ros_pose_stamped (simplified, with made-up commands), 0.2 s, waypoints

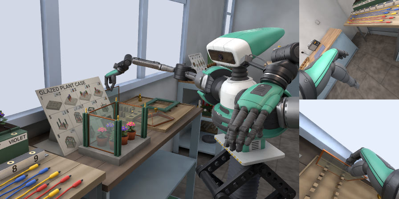R 554 -639 154, 3 -4 -100, 80 -60 5, 0, tips 15 40 124, 24 53 125, 6 53 125, -10 41 58, -21 40 53. L 299 484 302, 0 1 -100, -91 -42 0, 96, tips 15 12 123, 21 -106 124, 4 -106 125, -13 -107 122, -28 -104 102. Base. Camera 648 1028 550, -20 -94 -26, -98 19 5
right_pose: {position: {x: 0.5543, y: -0.6391, z: 0.1541}, orientation: {x: 0.895, y: 0.446, z: 0.007, w: 0.023}}
right_gripper: {position: 0.0000}
right_thumb: {thumb_x: 0.0148, thumb_y: 0.0401, thumb_z: 0.1241}
right_index: {index_x: 0.0237, index_y: 0.0535, index_z: 0.1249}
right_middle: {middle_x: 0.0064, middle_y: 0.0533, middle_z: 0.1253}
right_ring: {ring_x: -0.0097, ring_y: 0.0410, ring_z: 0.0580}
right_little: {little_x: -0.0214, little_y: 0.0404, little_z: 0.0529}
left_pose: {position: {x: 0.2994, y: 0.4843, z: 0.3016}, orientation: {x: -0.842, y: 0.539, z: 0.003, w: 0.002}}
left_gripper: {position: 0.0960}
left_thumb: {thumb_x: 0.0151, thumb_y: 0.0120, thumb_z: 0.1231}
left_index: {index_x: 0.0211, index_y: -0.1057, index_z: 0.1242}
left_middle: {middle_x: 0.0040, middle_y: -0.1062, middle_z: 0.1253}
left_ring: {ring_x: -0.0125, ring_y: -0.1069, ring_z: 0.1215}
left_little: {little_x: -0.0281, little_y: -0.1044, little_z: 0.1022}
base: {forward: 0.0000, left: 0.0000, turn_left: 0.000}

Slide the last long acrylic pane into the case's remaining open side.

right_pose: {position: {x: 0.5545, y: -0.6391, z: 0.1747}, orientation: {x: 0.895, y: 0.446, z: 0.008, w: 0.024}}
right_thumb: {thumb_x: 0.0179, thumb_y: 0.0608, thumb_z: 0.1152}
right_index: {index_x: 0.0216, index_y: 0.0448, index_z: 0.1211}
right_middle: {middle_x: 0.0054, middle_y: 0.0423, middle_z: 0.1193}
right_ring: {ring_x: -0.0098, ring_y: 0.0413, ring_z: 0.0575}
right_little: {little_x: -0.0214, little_y: 0.0412, little_z: 0.0514}
left_pose: {position: {x: 0.2995, y: 0.4845, z: 0.3017}, orientation: {x: -0.842, y: 0.539, z: 0.003, w: 0.002}}
